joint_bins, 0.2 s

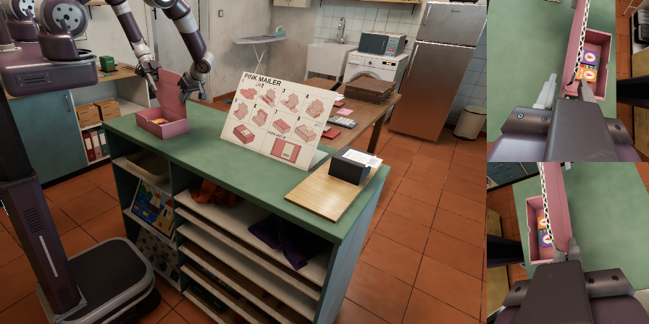R joints 5 48 44 59 56 51 -142, 490 -84 156, -3 65 -76, 100 3 -1, 7. L joints 6 48 36 73 62 45 -148, 482 91 157, 3 -62 -78, -100 -3 -1, 42. Torso joints 940. Base. Camera -202 -1117 551, 63 60 -50, 71 -71 4

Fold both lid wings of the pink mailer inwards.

128 128 128 128 128 128 128 0 138 121 125 135 104 118 139 115 128 128 128 128
